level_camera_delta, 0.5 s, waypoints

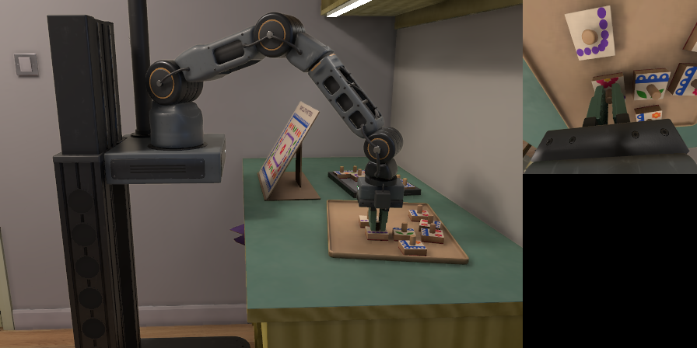R 268 365 989, 1 99 10, 100 0 -9, 11. Base. Camera 406, 0 24 97, 100 0 0

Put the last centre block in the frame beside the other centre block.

R501458507500500500489 B500500500
